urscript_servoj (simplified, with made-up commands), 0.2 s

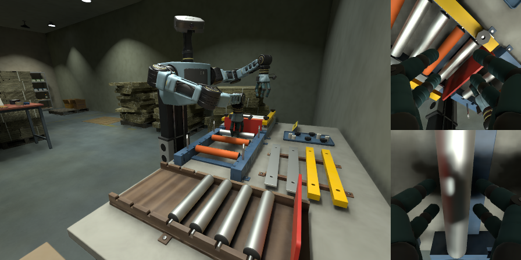R joints 68 -17 -97 79 -111 86 -4, 289 177 38, 0 0 -100, 21 -98 0, 46, tips 19 -31 131, 19 31 130, -19 31 131, -19 -31 131. L joints 114 99 -94 122 -83 108 -14, 333 421 260, 0 0 -100, 78 -62 0, 40, tips 19 28 131, 19 -28 131, -19 -28 131, -19 27 131. Torso joints 810. Base. Camera 814 -773 379, -65 70 -28, 74 67 -3
right: servoj([1.1793, -0.3002, -1.6924, 1.3731, -1.9394, 1.4966, -0.0714])
right: rq_move(151)
right: set_thumb([0.019, -0.031, 0.131])
right: set_index([0.019, 0.031, 0.130])
right: set_middle([-0.019, 0.031, 0.131])
right: set_ring([-0.019, -0.031, 0.131])
left: servoj([1.9867, 1.7312, -1.6423, 2.1342, -1.4437, 1.8872, -0.2437])
left: rq_move(164)
left: set_thumb([0.019, 0.028, 0.131])
left: set_index([0.019, -0.028, 0.131])
left: set_middle([-0.019, -0.028, 0.131])
left: set_ring([-0.019, 0.027, 0.131])
set_torso([0.810])
set_base([0.000, 0.000, 0.0000])

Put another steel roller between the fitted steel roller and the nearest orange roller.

right: servoj([1.2089, -0.2895, -1.6608, 1.4115, -1.9179, 1.5310, -0.0576])
right: rq_move(150)
right: set_index([0.019, 0.031, 0.131])
left: set_ring([-0.019, 0.028, 0.131])
set_base([0.000, 0.000, -0.0001])
